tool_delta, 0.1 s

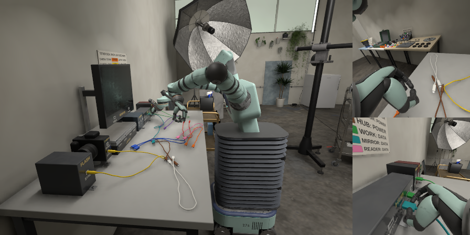R -213 376 1419, -66 74 12, 15 -2 99, 4, tips 13 30 91, 15 55 92, 6 38 53. L -3 281 896, -33 87 -37, -75 -1 66, 0, tips 14 -32 90, 15 -47 92, 5 -36 63. Base. Camera 423, -1 27 96, 100 2 0

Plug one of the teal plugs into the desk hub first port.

R506500508500500501496t505523484i504479486m500500500 L500501501500500500501t500500500i500500500m500500500 B500500500
